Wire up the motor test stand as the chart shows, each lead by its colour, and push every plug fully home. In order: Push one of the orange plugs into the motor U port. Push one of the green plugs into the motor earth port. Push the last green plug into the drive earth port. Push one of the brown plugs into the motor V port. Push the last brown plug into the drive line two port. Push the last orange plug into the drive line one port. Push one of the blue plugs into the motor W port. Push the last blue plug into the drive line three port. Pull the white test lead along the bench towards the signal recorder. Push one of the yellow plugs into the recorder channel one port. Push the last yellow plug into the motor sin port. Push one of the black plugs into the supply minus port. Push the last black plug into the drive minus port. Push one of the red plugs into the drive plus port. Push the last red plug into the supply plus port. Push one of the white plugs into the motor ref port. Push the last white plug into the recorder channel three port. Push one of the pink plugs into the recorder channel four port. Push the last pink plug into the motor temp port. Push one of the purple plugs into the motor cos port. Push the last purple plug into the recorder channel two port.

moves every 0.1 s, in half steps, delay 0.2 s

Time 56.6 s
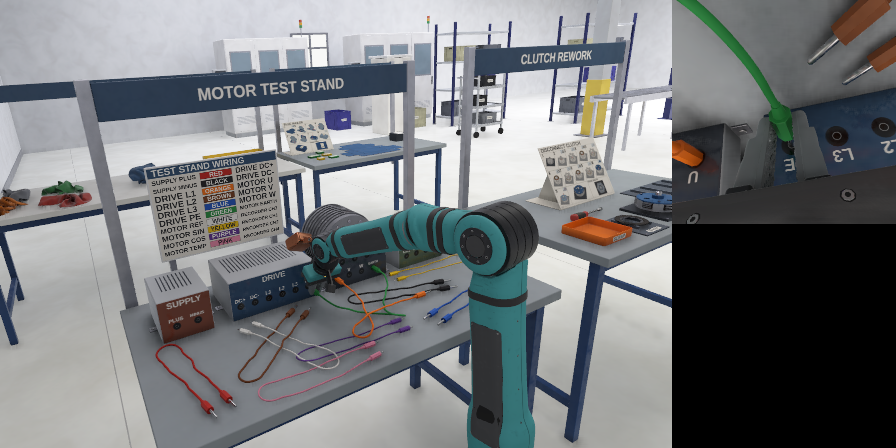C519 R471677577473584546414500449016

R492496512
R494496511
R492496512
R492496515
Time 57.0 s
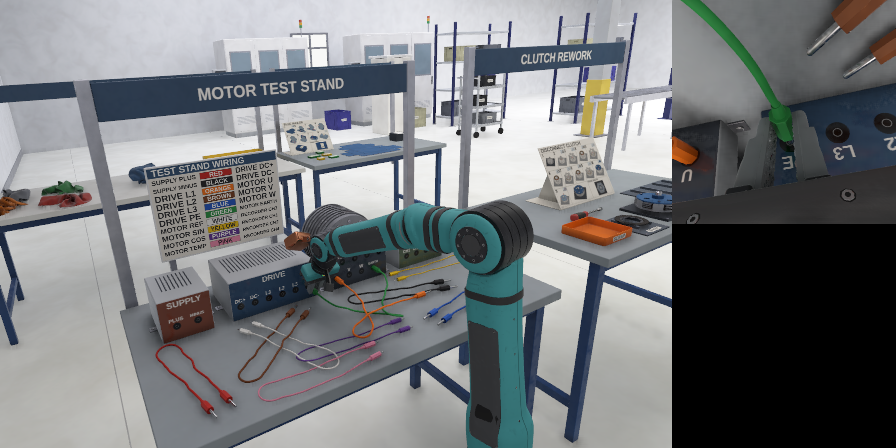C519 R470677579473585546414500449016

R494498514
R492496512
R492498515
R489498518
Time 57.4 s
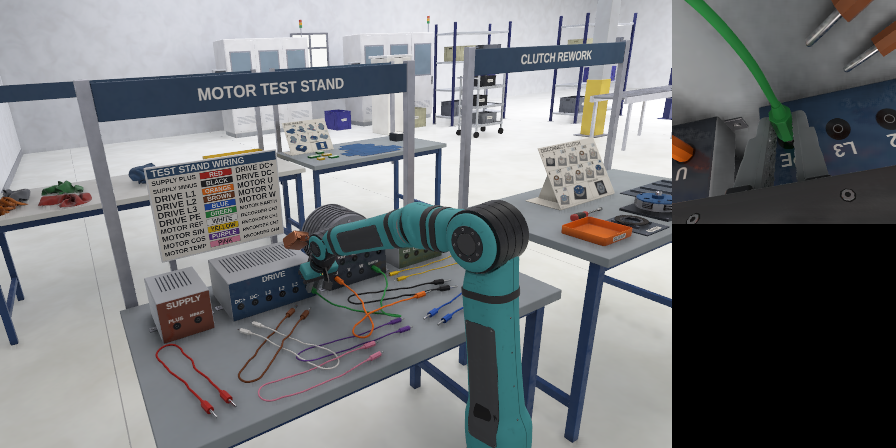C519 R469677581473585545414500449016

R488498519
R489498518
R489496518
R491496516
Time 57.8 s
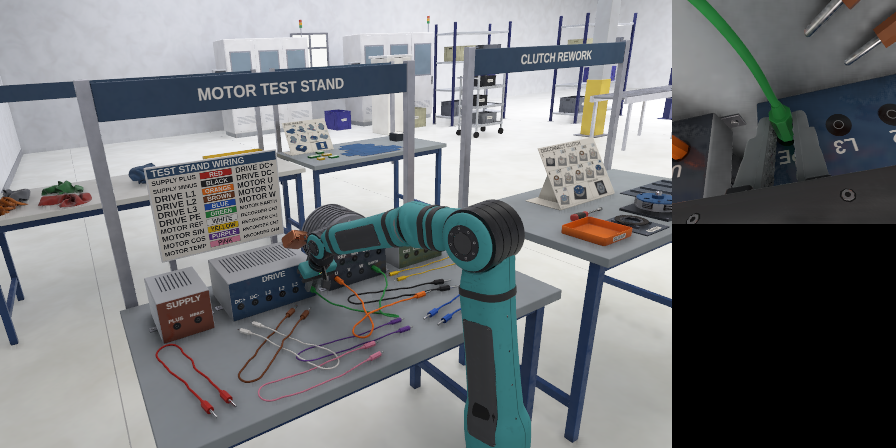C519 R468677583474585545414500449016

hold
hold
hold
hold
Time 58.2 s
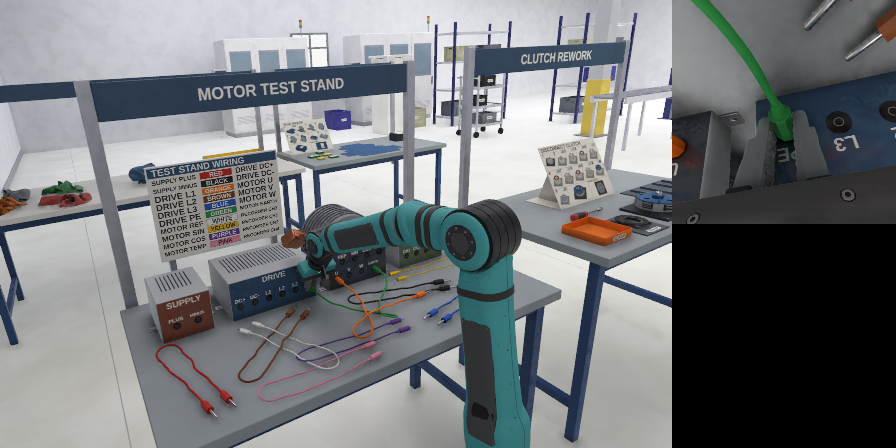C519 R468676584474586544414500449016

R494498511504500502490
R497498505
R500496500501500501500
hold
R500496500500500500512
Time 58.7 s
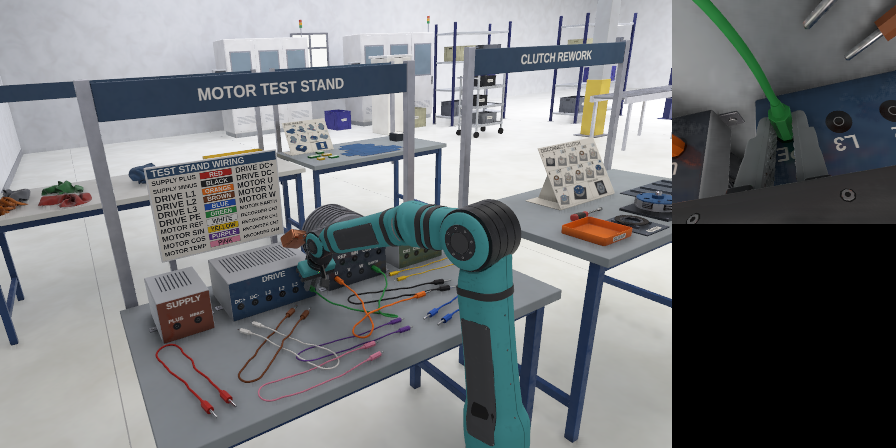C519 R467676584474586544414501449015

hold
R500498500
hold
hold
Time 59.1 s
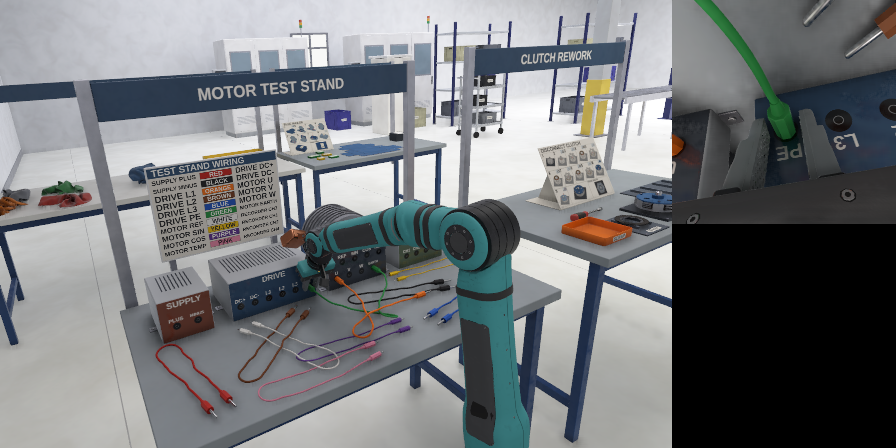C519 R467676584474586544414501449027

hold
hold
R506484492
R509470484
R513452470501506501500
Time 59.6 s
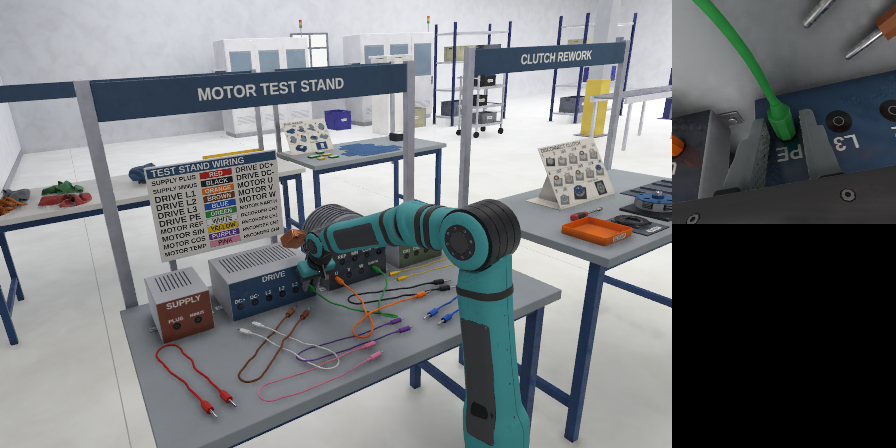C519 R467676584474586544414501449027

R512440457501514501500
R506444444500530500500
R497456436499546501500
R489472430499558501500
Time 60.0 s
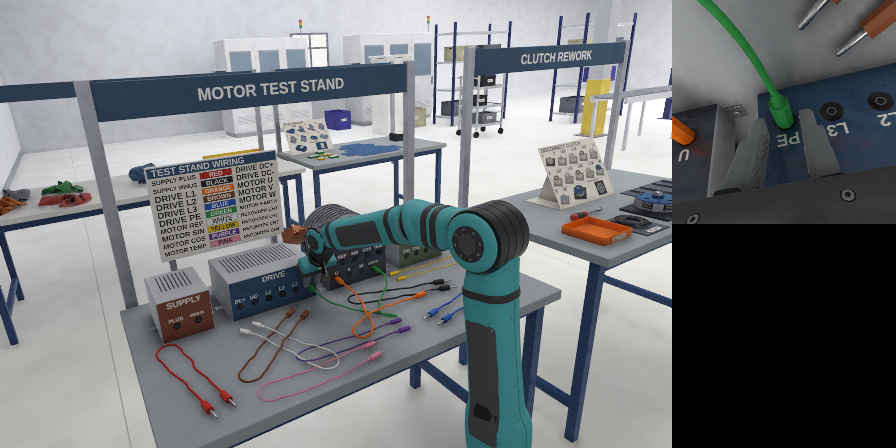C519 R469672581475586545413500450027

R483486427500566500500
R482496425499568499500
R482504425499570499500
R483516430499570499500
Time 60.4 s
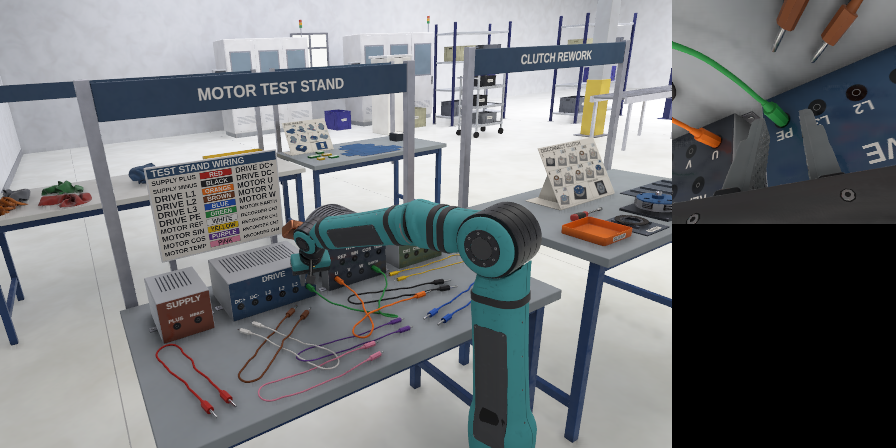C519 R467665569488586550402499478027

R484524434500566500500
R488526447500556500500
R491522460497542500500
R497514476497524500500
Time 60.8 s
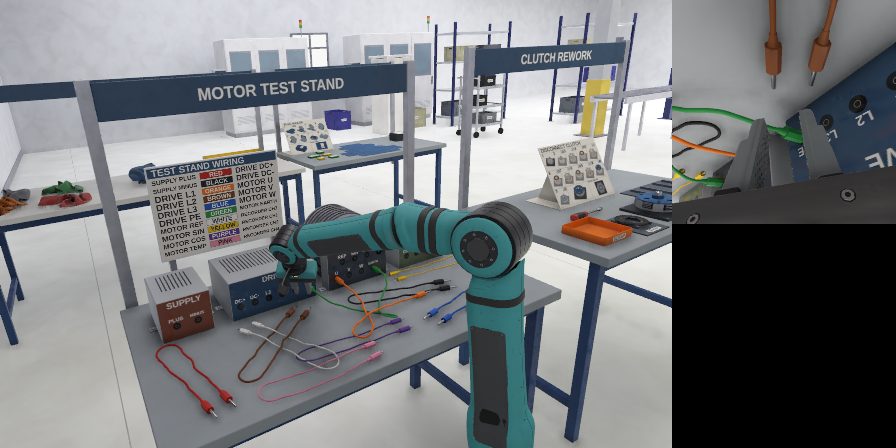C519 R464667558508586550401499517027

hold
hold
R501498499500502500500
hold
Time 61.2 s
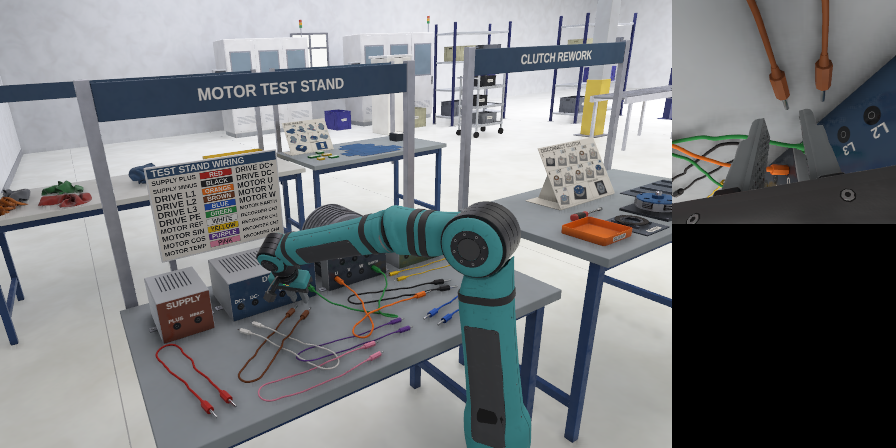C519 R463670553517586547406500535027

hold
hold
R504508502510500496500
R505524506519500491500
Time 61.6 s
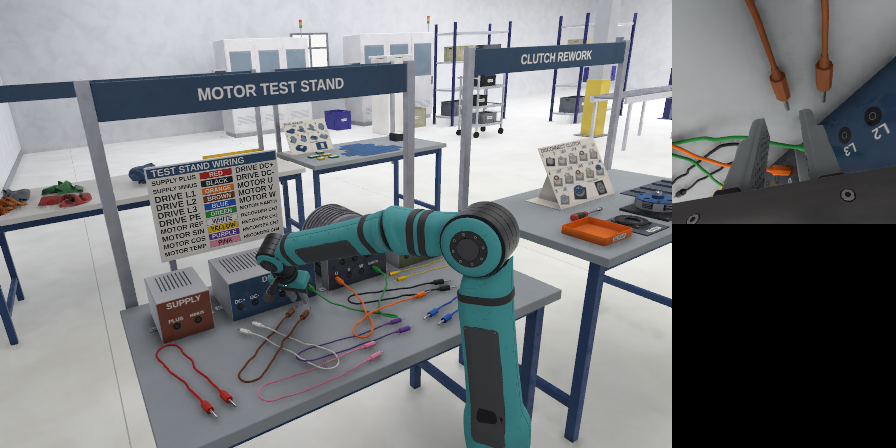C519 R463670553518586547407500536027

R506544510529500488500
R508558515536500487500
R509560516530500489500
R510556518520500493500
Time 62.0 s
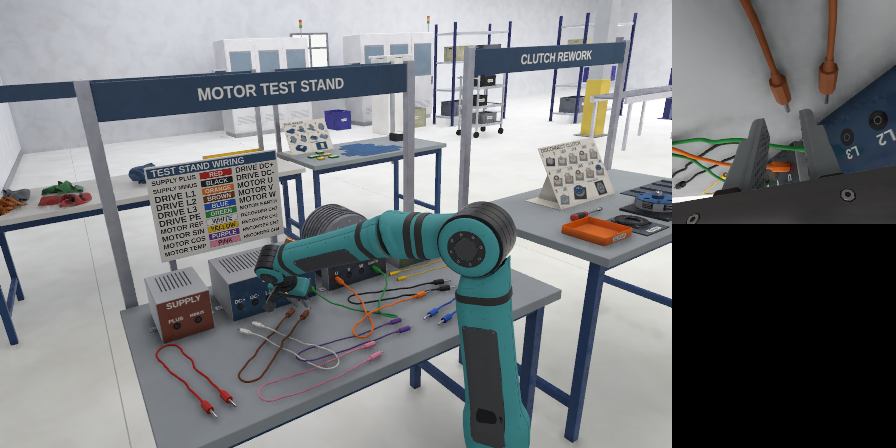C519 R463675554522580556407500536027

R508540515
R506526510
hold
R504504502
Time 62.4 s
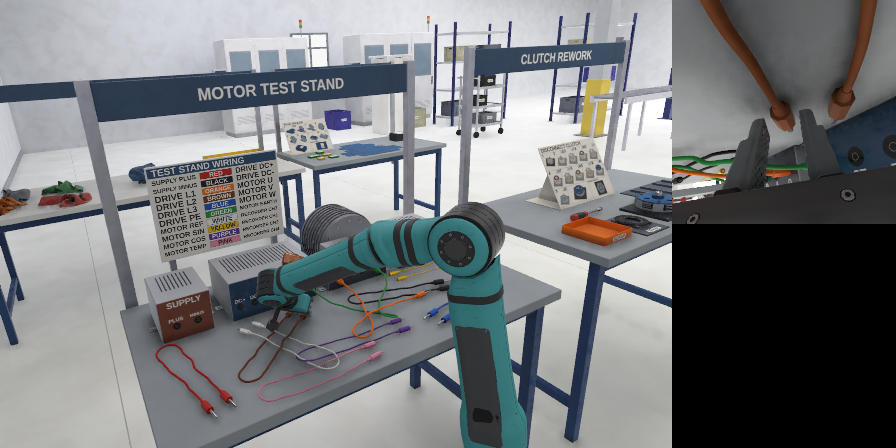C519 R464684557525572565407500536027

hold
R503500500500500500473
hold
hold
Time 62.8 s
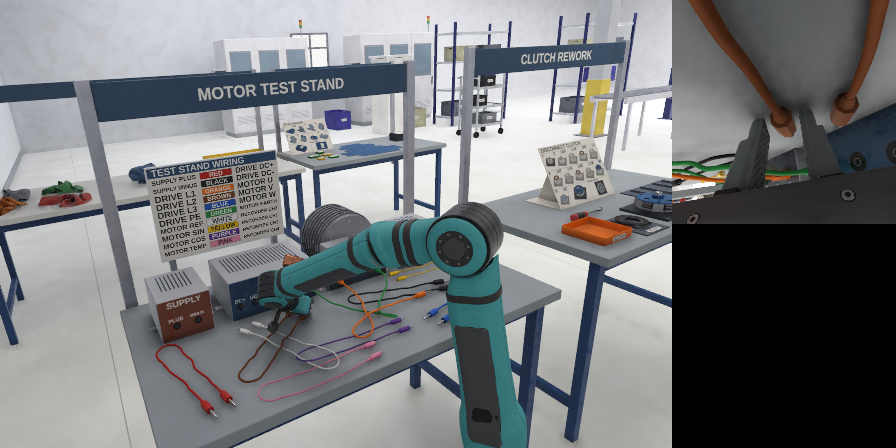C519 R465685557525572565407500536027

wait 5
R503498500
hold
hold
R503484500
R504468502500498500500
R511440506501492501500
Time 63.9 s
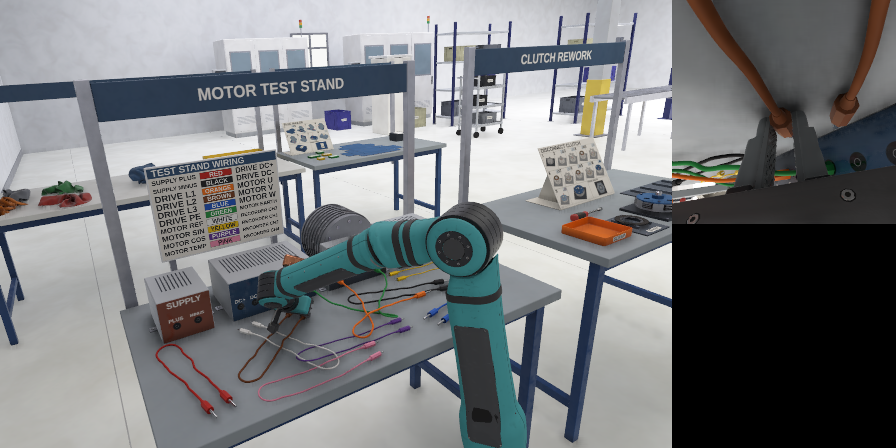C519 R465685557525572565407500536015

R523416514501484501500
R544402528500470503500
R565406543499456501500
R589428560500446500500
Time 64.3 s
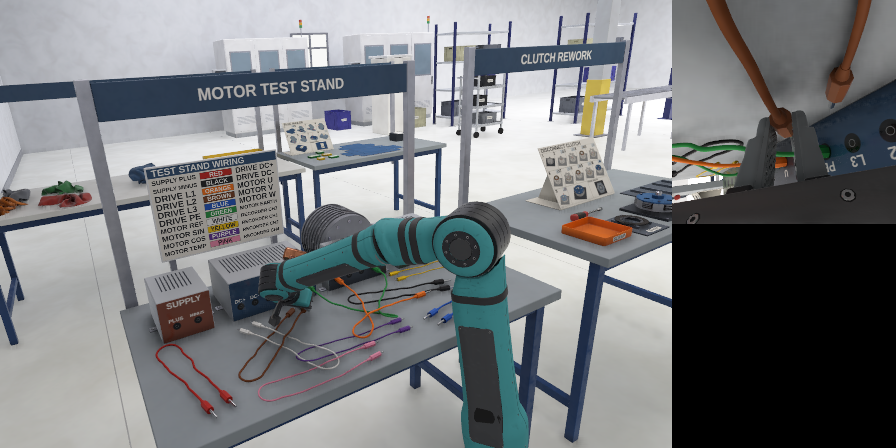C519 R465680558524572565406500534015

R604452571501440501500
R610474576503442500500
R610486576503444503500
R602496570501450501500
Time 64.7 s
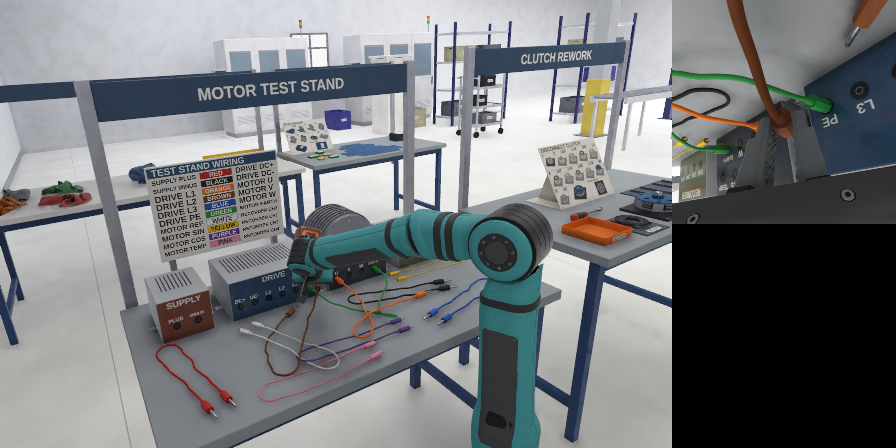C519 R476666565507573568401501510015

R591502561501456501500
R579506553503460500500
R571512549503464500500
R564524550503464500500
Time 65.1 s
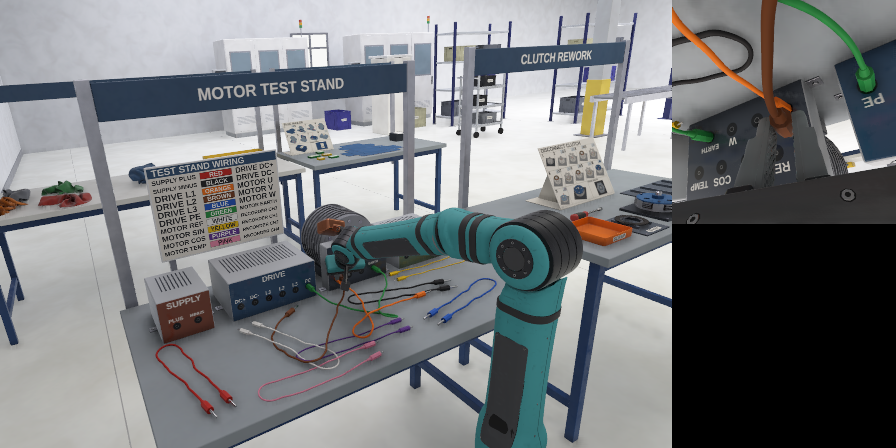C519 R495665579483573566403500476015

R558536553503466500500
R542546553503472500500
R520550552501480499500
R500544543
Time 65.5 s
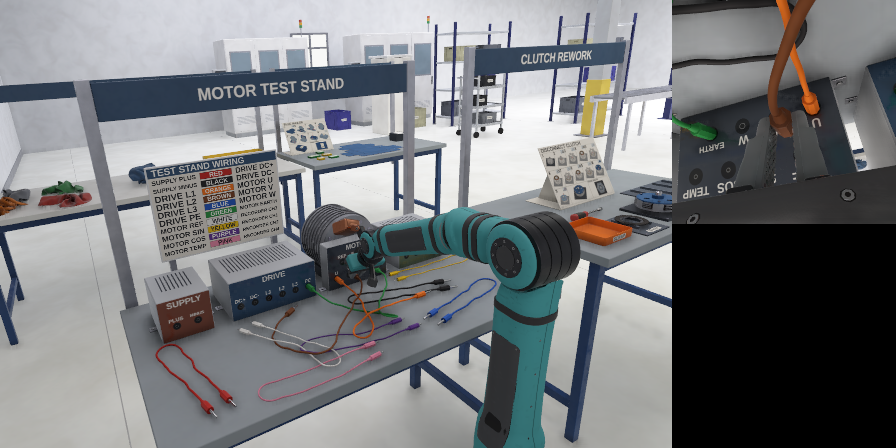C519 R505669587470572562410500457015

R491532532
R492516518
hold
hold
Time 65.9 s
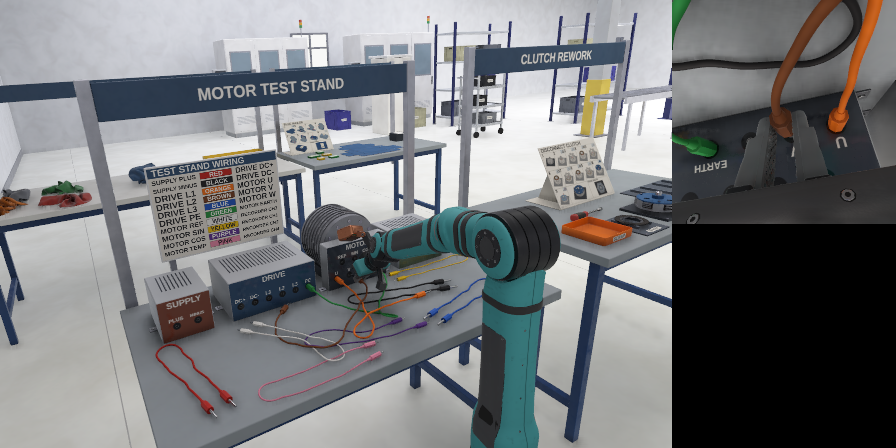C519 R507677595465572560414500449015

hold
hold
hold
R499496499
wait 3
R499498499501500501505
R497498500
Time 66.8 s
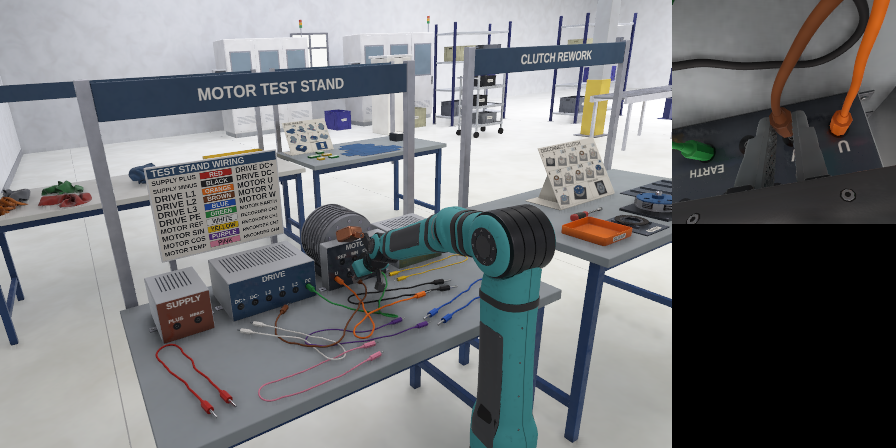C519 R506677596465572560414500449015

R494498502
R494498505
R492498509
R492498509
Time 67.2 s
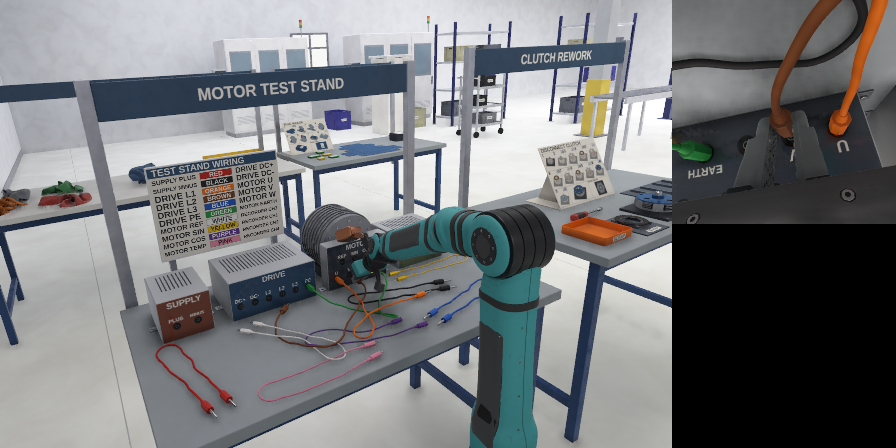C519 R506677596465572560414500449016

R492498512
R492498512
R492498512
R491498511
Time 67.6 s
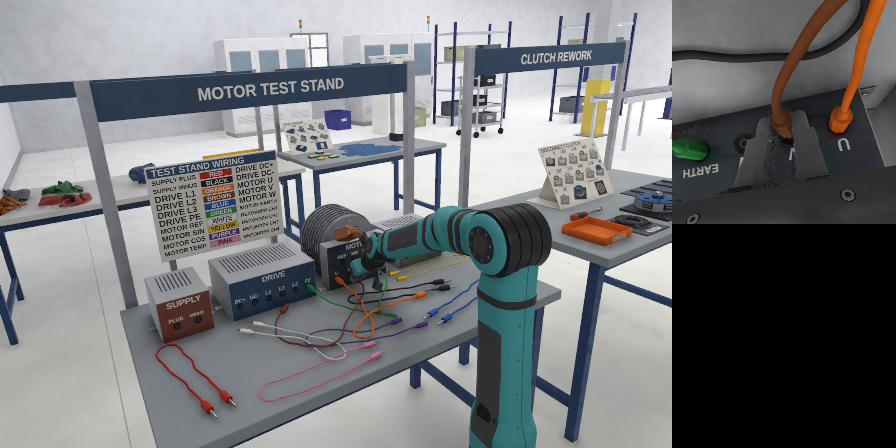C519 R505677598465572560414500449016

R491498511
R491498514
R491498514
R491498514
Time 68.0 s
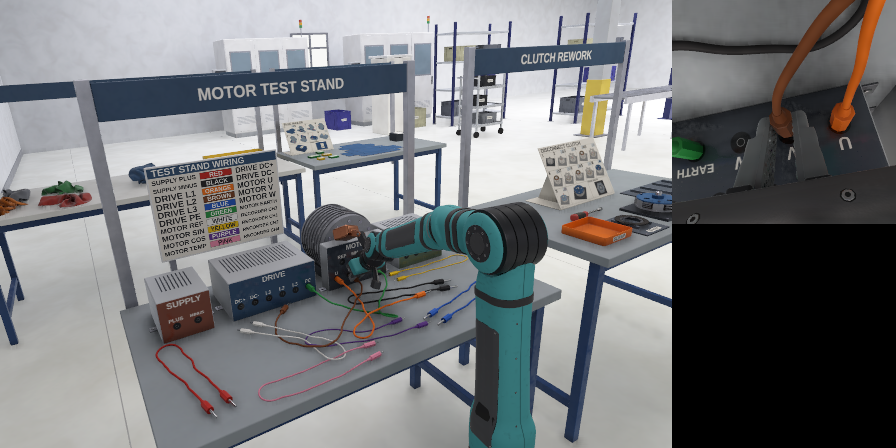C519 R503677600465572560414500449016

R491498514
R488498516
R488498519
R488498516
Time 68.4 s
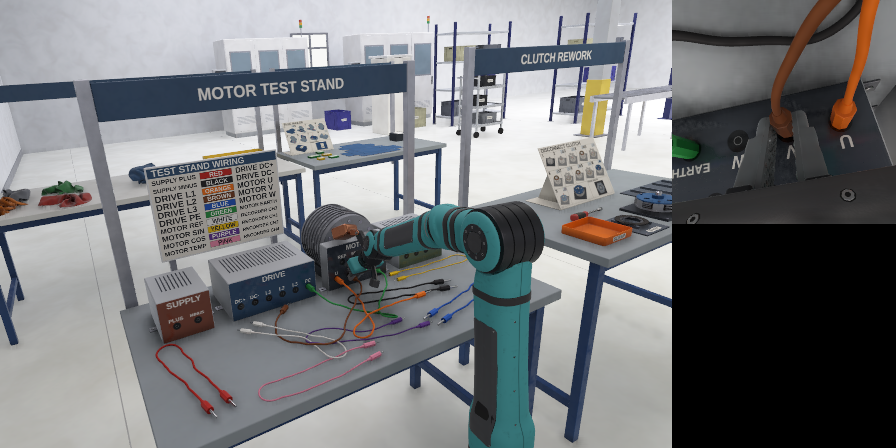C519 R503677602465572559414500449016

R489498515
R489498512
hold
hold
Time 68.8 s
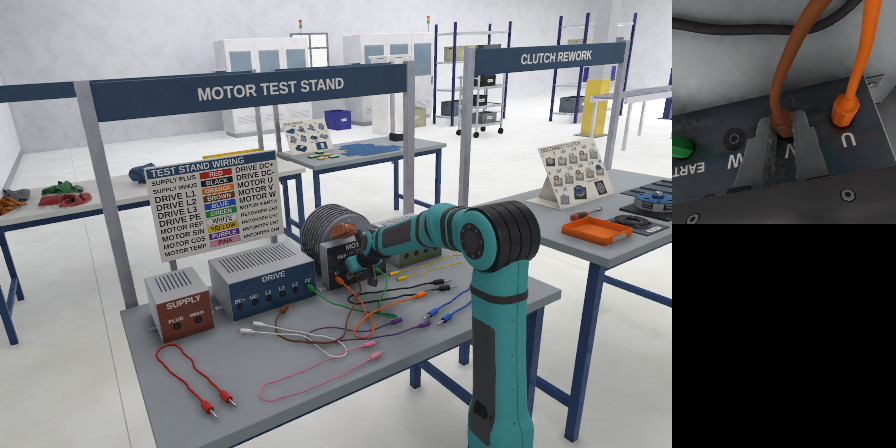C519 R502677603465573559414500449016

R496498504501498501490
R499498499
hold
R497498497501500501511
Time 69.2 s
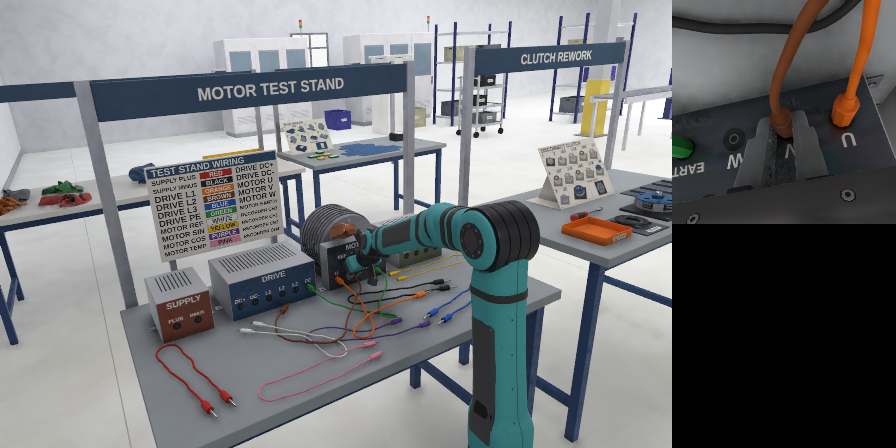C519 R502677603465573559414500449015

hold
R499498499500500500500
R502496496
hold
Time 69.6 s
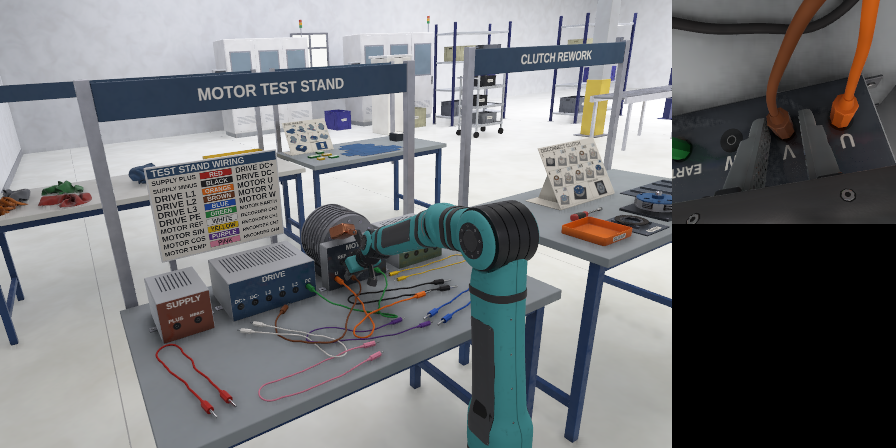C519 R501678604465573559414500449026

hold
hold
hold
R505486490
R510472481500500500503
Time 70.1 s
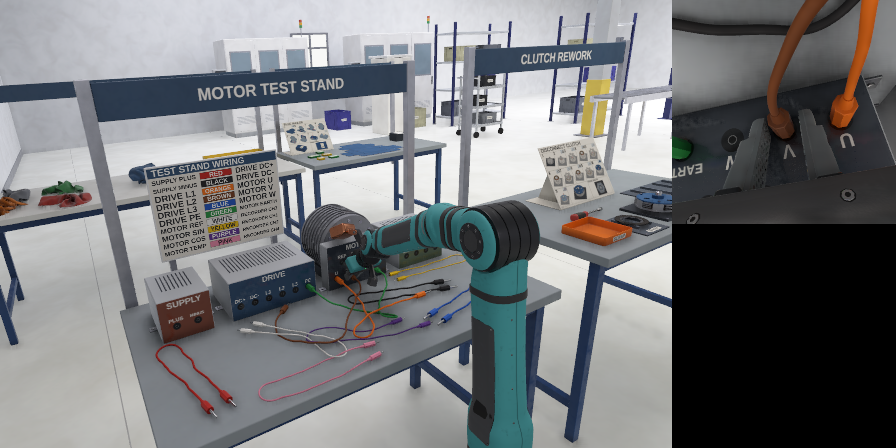C519 R501678603465573559414500449026

R506450465500504500500
R496436450499510499500
R469440444495520497500
R445450442493528495500
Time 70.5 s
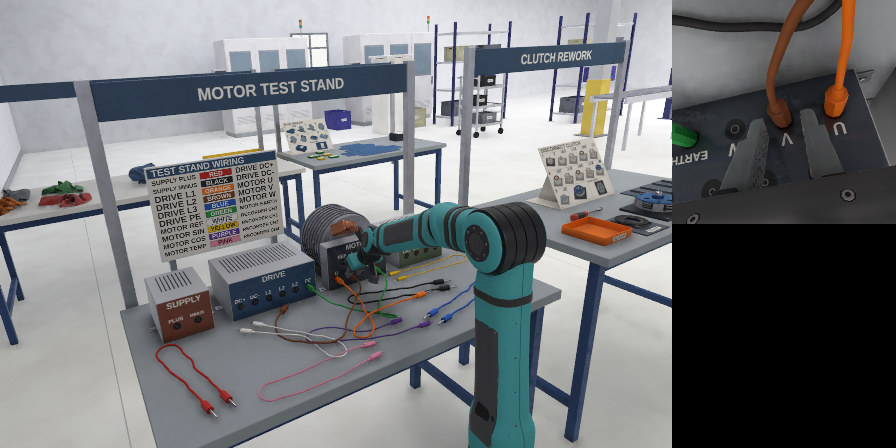C519 R502674601465573559414500449029

R424466442492534497500
R410478438492538497500
R399486435490542498500
R387494430489546497500
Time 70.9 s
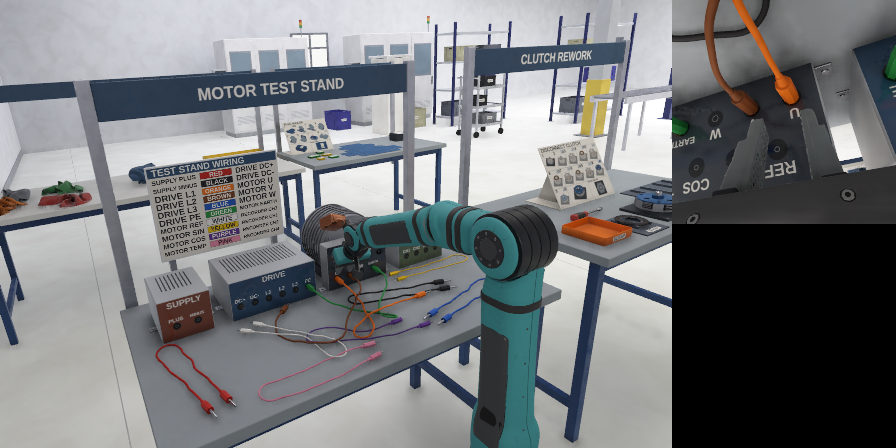C519 R493666591476576560407500464029

R377496425487550498500
R370498420486552499500
R367500417486554499500
R372510419484552501500
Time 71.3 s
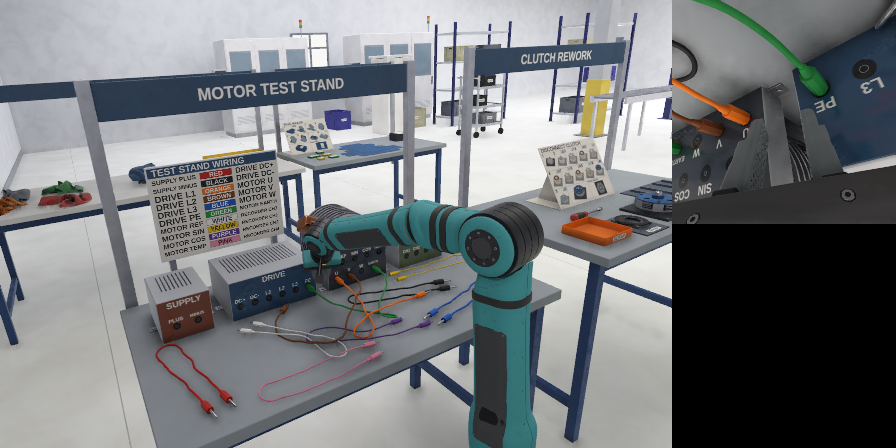C519 R475665579493580559401500489029

R378522423486550502500
R402528438489542502500
R428530452491532502500
R461522471493520501500
